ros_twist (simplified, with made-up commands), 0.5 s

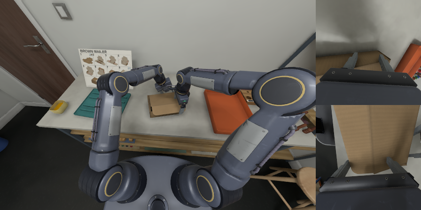R 460 -107 123, 3 1 -100, 98 19 3, 110. L 616 -51 63, 5 -42 -91, 19 -89 42, 64. Base. Camera 49 3 648, 61 3 -79, 4 -100 0

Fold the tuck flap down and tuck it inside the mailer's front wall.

right_twist: {linear: {x: 0.061, y: 0.013, z: -0.009}, angular: {x: 0.06, y: -0.30, z: 0.00}}
right_gripper: {position: 0.098}
left_twist: {linear: {x: 0.000, y: 0.000, z: 0.000}, angular: {x: 0.00, y: 0.00, z: 0.00}}
left_gripper: {position: 0.064}
cmd_vel: {linear: {x: 0.000, y: 0.000}, angular: {z: 0.000}}
